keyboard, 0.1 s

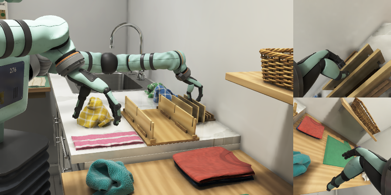R -106 240 682, 0 100 0, 97 0 -23, 81, tips 13 -10 103, 18 89 104, 3 90 105. L 214 371 1294, 0 100 0, -94 0 -33, 12, tips 13 -27 104, 17 -52 105, 3 -52 106. Base. Camera 443, 1 27 96, 100 -3 0

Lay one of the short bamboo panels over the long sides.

-
